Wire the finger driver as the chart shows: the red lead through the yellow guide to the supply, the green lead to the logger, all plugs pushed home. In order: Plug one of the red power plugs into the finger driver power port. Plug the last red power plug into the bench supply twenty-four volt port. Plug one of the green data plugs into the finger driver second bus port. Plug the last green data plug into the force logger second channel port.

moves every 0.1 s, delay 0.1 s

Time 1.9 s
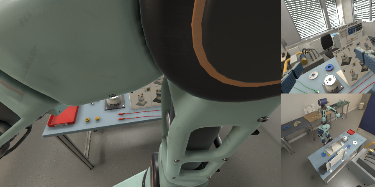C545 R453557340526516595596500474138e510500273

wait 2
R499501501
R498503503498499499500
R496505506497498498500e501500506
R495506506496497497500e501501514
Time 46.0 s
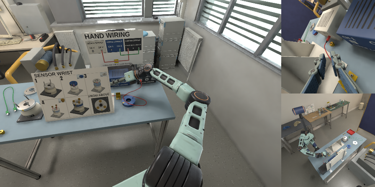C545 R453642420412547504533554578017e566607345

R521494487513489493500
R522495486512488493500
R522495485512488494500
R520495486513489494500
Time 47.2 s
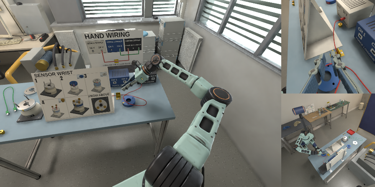C545 R473637406428570498497499600017e577596339

hold
R501498486499503500540
R503496471500505499540
R504494459500507499540
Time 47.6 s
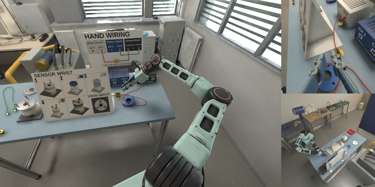C545 R473637402428570500499500600024e582594334

R502493453499509498540
R496492449499511498531
R489493448499512498500
R478494453499512498500
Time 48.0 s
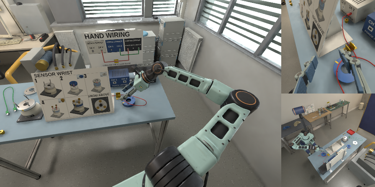C545 R472633382431572511515499599075e592581322

R468494460499512498500e486445501
R458496468498512498500e470441515
R451497475498512498500e455445526
R447497483499511498500e446460534
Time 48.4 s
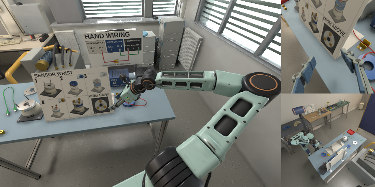C545 R457631365436574522533500595074e580556327

R446497490499510499500e444480539
R445497494499510500500e441492540
R446498495499510499500e439498536
R445497495499510499500e434499531
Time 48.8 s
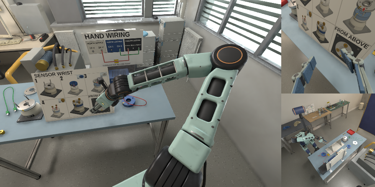C545 R431630360443576531548500588074e554550343

R446497495499510499500e435499524
R446498495499510499500e432500518
R445499495499510499500e431500511
R446498494499510499500e433501505
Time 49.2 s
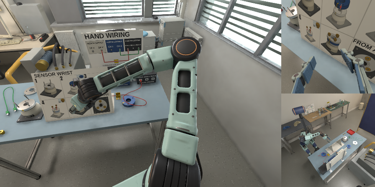C545 R410629359448577537559500581074e524550351

R446498494499510499500e433504500
R447499494499509499500e436506496
R449499495499509499500e440508492
R457499496499508499500e450508490
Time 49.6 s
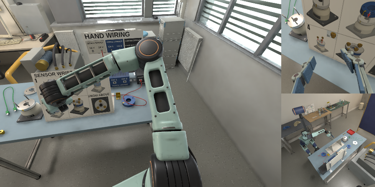C545 R386628356455579543569500572074e496552349

R467499497500506500500e464508491
R482499499e480505494
R494500500500501500500
hold
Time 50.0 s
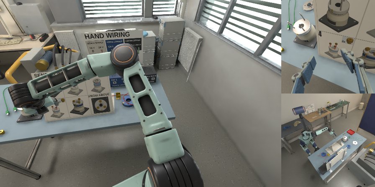C545 R374628355459579546575500567074e485554346

hold
hold
B501502500
B501506500
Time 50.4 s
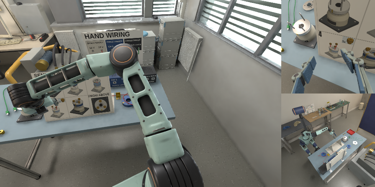C545 R374627355459579546575500567074e485554346

B502511500
B503516500
B505520500
B506523500
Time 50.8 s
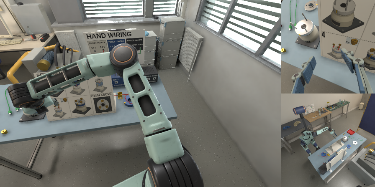C545 R374627355459579546575500567074e484554346

B506527501
B506529501
B507532500
B508534500
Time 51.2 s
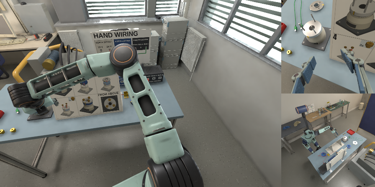C545 R374627355459579546575500567074e485554346

B508536500
B509537501
B509538501
B508537500
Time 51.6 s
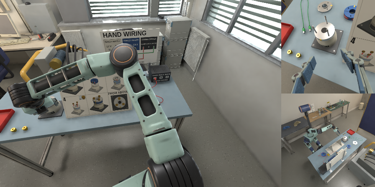C545 R374627355459579546575500567074e483554346

B508536500
B508536500
B508535500
B508533500
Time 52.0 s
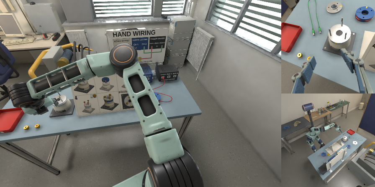C545 R374627355459579546575500567074e483554346

B507530501
B506527501
B505523500
B504520500
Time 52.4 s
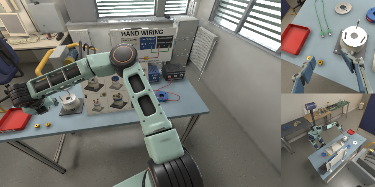C545 R374628355459579546575500567074e484554346

B503516500
B503511500
B502507500
hold
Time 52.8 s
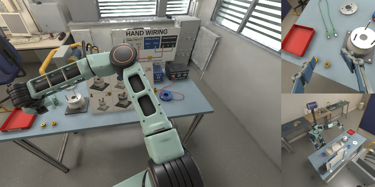C545 R374627355459579546575500567074e485554346

hold
hold
hold
hold
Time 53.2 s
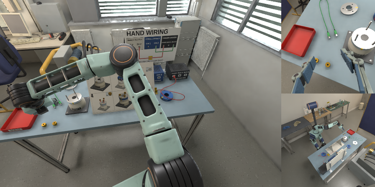C545 R374627355459579546575500567074e485554346

R495504509500500500495
R489508520
R482513530499501500500
R478515536
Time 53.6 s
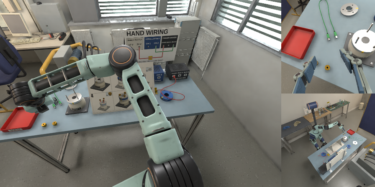C545 R370631363460579546575500566069e482558346

R477520540500501500500
R476524541500502500500e479530499
R479529538e478532498
R483531533501501501500e482529497
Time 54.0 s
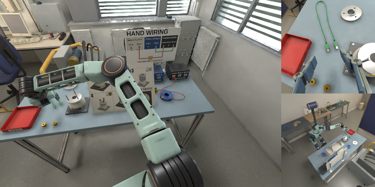C545 R361639378462580545576500564069e473570346

R488528526501501501500e486526497
R491522517
R496513508
R499504502
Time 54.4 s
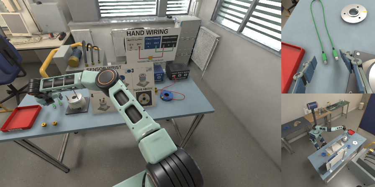C545 R356651388462580546577500564069e468579344

hold
hold
R497506503500500500496
R495512506
